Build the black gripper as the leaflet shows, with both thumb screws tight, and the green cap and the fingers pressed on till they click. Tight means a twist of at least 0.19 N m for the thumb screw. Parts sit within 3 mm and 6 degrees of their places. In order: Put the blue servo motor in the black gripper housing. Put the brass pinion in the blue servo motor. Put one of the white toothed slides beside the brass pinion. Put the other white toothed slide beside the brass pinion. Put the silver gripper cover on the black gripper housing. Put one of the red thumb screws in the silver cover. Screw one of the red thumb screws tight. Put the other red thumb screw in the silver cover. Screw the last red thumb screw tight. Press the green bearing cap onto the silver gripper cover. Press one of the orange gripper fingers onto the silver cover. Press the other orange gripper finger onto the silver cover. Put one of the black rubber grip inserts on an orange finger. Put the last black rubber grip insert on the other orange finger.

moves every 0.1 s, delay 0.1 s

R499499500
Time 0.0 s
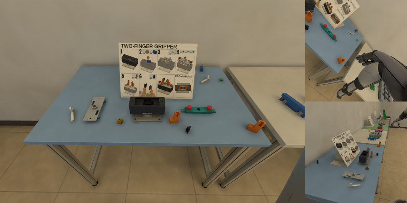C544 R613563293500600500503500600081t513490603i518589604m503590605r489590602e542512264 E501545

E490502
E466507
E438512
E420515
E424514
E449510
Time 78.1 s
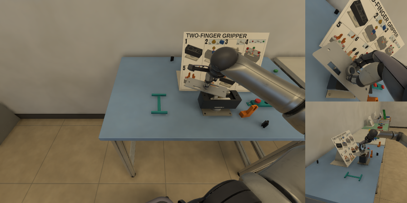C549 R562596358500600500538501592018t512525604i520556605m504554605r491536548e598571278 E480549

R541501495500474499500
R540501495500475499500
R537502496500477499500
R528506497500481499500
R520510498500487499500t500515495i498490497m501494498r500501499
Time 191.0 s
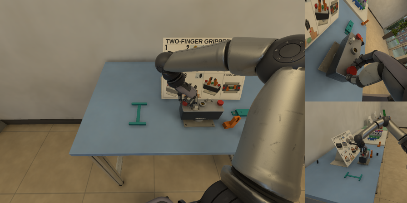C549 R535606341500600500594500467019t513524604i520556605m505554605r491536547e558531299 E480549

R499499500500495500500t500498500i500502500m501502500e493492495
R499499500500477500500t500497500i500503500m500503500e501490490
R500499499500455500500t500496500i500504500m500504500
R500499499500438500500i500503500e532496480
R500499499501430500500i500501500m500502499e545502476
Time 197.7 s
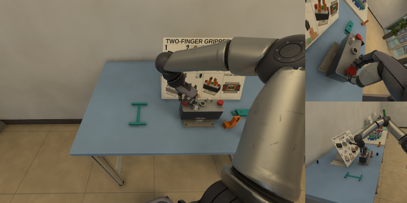C549 R535606342500600500594500467018t513523605i520554606m506554606r491536546e559532299 E480549

R499499500500499500500t500499500i500501500m500501500
Rt500498500i500502500m500502500e492492497
R499499499500495500500t500497500i500503500m500503500
R499499499500477500500t500496500i500504500m500504500
R500499499500455500500t500496500i500505500m500507499r500499504
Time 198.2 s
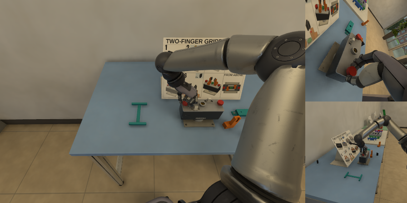C549 R535606342500600500595500469024t512521604i520557605m506557606r491536546e557529298 E480549

R500499499500438500500i500503500m500505499r501497505e531496479
R499499499501430500500m500502499r500498506
R499499499501427500500r500499505e553510472
R498499499501428500500r500500504
R497499498501437499500
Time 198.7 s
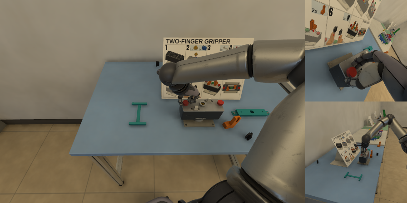C549 R536606342499600500586501550031t512517604i520561605m506562605r491534553e573530288 E480549

R497499498501448499500e548528475
R497499499500456499500r500500501e553551482
R498500499500460500500
R499500500500458500500
R499500500501456500500
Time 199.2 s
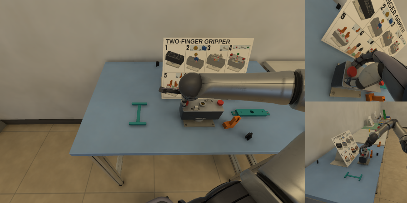C549 R535606341500600499534501594031t512517604i520561605m506561605r492534555e593552281 E480549

R500500500501452500500e525606483
R500500499500445500500
R502501499500437499500e509550477
R503500500501431500500
R501499500501427500500
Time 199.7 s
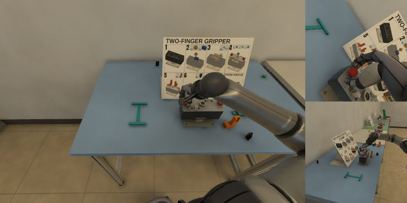C549 R535606341500600498463502593031t512517604i520561605m506561605r492534556e600581274 E480549

R500498501502426501500
R499498501502425501500
R499498501501426502500
R499498501501426502500
R499498501501426502500
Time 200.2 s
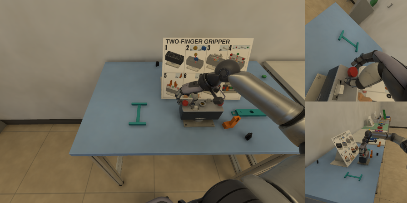C549 R535606341501600499402502518031t512517604i520561605m506561605r492534556e597568280 E480549

R498498501501426502500
R497498500500425502500
R496498500500425501500e450473544
R496499499500425501500e451483540
R497499499500429501500t500504500i500496500m500496500e457490532
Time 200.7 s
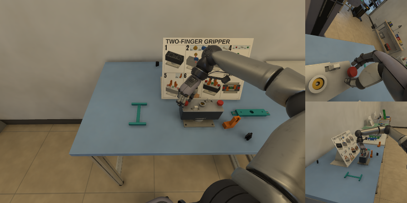C549 R536606342501600500425501434031t512517604i520561605m506561605r492534556e584553294 E480549

R498499499499448501500t500505500i500495500
Ri500495500m500496500
Rt500504500i500495500m500496500
Rt500499500i500495500m500496500
Rt500499500i500494500m500496500
